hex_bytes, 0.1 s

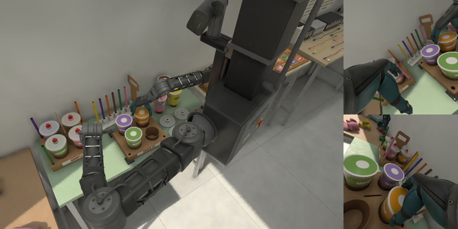R -111 1017 920, -2 100 1, -100 -2 3, 83, tips 15 -2 125, 21 97 127, 4 94 126, -13 92 122. L -296 929 657, 0 100 0, 48 0 -88, 89, tips 14 5 124, 24 -98 126, 6 -99 125, -10 -40 66. Base. Camera 1151, 4 74 67, 100 -6 0

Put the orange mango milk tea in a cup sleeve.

8008008008008008001608007DE7FE8018207F27FF81C8007FF827800800800800800800800135800800800800800800800800800800800800800800800
